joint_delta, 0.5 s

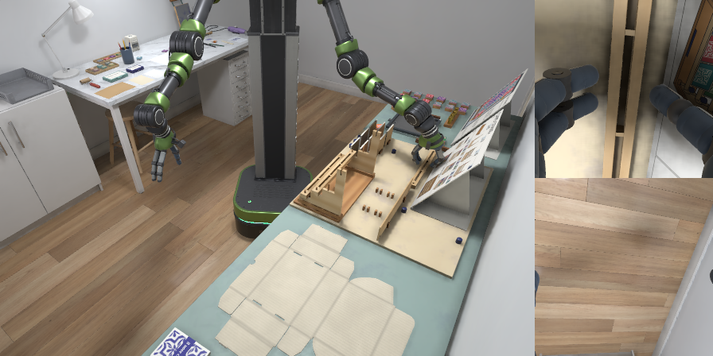R joints 10 53 22 2 -104 3, 691 -325 137, 19 -3 -98, 96 -22 19, 126, tips 0 -75 146, 12 74 147, -12 74 147. L joints 45 25 55 -25 -45 -156, 454 671 46, -15 8 -99, 50 87 0, 38, tips 0 28 145, 12 -27 147, -12 -27 147. Torso joints 698. Base. Camera 1711 167 914, -78 -10 -61, -10 99 -3

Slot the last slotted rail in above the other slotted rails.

R500501498500501500500 L501513451488535515500t500499500i500499499m500500500 B500500500
